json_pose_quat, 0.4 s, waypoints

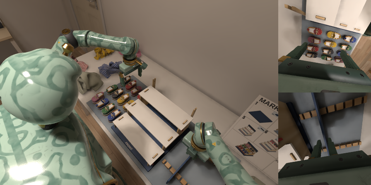R 461 -255 104, 0 0 -100, -1 -100 0, 22. L 505 209 210, 0 0 -100, -100 0 0, 110. Base. Camera 145 -281 799, 42 50 -76, 75 -66 -2
{"right": {"position": [0.461, -0.255, 0.104], "rotation": [0.002, 1.000, -0.004, 0.000], "gripper": 0.022}, "left": {"position": [0.505, 0.209, 0.210], "rotation": [0.000, -0.707, 0.707, -0.002], "gripper": 0.110}, "base": [0.000, 0.000, 0.000]}

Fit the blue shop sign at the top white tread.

{"right": {"position": [0.462, -0.255, 0.060]}, "left": {"rotation": [0.001, -0.707, 0.707, -0.002]}}
